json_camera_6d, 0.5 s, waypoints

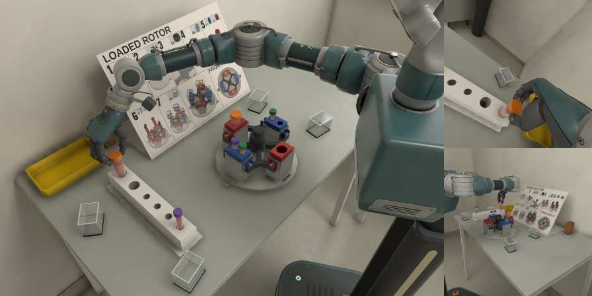R -285 20 936, 2 71 71, -70 51 -50, 28, tips 15 25 124, 24 67 126, 6 67 126, -10 40 64, -21 39 57. Base. Camera 1583, -1 -71 -71
{"arm": {"position": [-0.285, 0.020, 0.936], "rotation": [0.712, 0.485, -0.507, -0.701, 0.512, -0.495], "gripper": 0.028, "thumb": [0.015, 0.025, 0.124], "index": [0.024, 0.067, 0.126], "middle": [0.006, 0.067, 0.126], "ring": [-0.010, 0.040, 0.064], "little": [-0.021, 0.039, 0.057]}, "base": [0.000, 0.000, 0.000]}

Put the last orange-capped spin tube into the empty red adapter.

{"arm": {"position": [-0.266, -0.047, 0.871], "rotation": [0.765, 0.444, -0.467, -0.644, 0.548, -0.534], "gripper": 0.013, "thumb": [0.017, 0.043, 0.120], "index": [0.023, 0.058, 0.123], "middle": [0.006, 0.057, 0.122], "ring": [-0.010, 0.040, 0.059], "little": [-0.021, 0.040, 0.053]}, "base": [0.000, 0.000, 0.000]}
